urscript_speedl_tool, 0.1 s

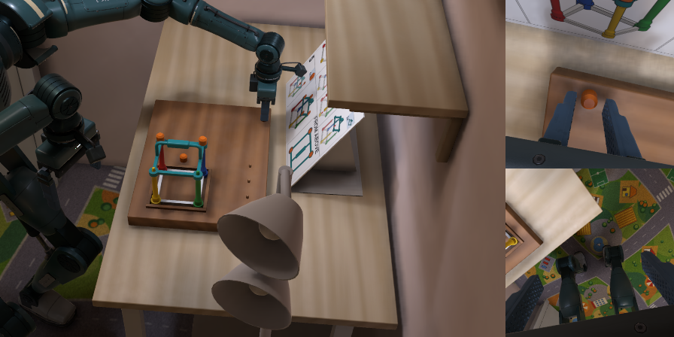R -283 946 853, 0 100 0, -47 0 -88, 110. L 93 1198 1356, 0 100 1, -6 1 -100, 30. Base. Camera 1262, 4 72 69, 100 -5 0

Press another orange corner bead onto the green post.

speedl(in_tool([0.000, 0.000, 0.000, 0.00, 0.00, 0.00]), a=5) # right
rq_move(0) # right
speedl(in_tool([0.006, 0.001, 0.045, -0.01, 0.06, 0.01]), a=5) # left
rq_move(185) # left
set_base([0.000, 0.000, 0.00])
